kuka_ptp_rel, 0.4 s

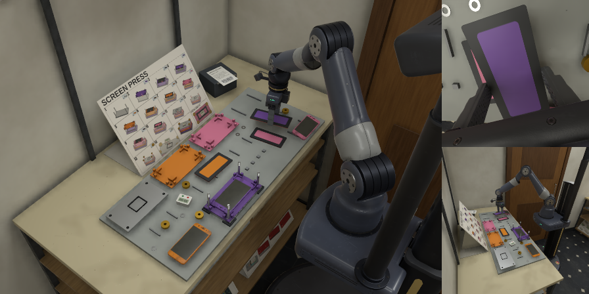R joints 33 51 75 5 58 -50, 492 -257 75, -2 10 -99, 25 -96 -10, 69. Torso joints 556. Base. Camera -93 852 1153, 42 -57 -71, -80 -60 -1

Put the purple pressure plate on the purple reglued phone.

PTP_REL {A1 -9.41, A2 -9.23, A3 13.06, A4 -2.05, A5 -4.80, A6 -8.34}
GRIP(64.6)
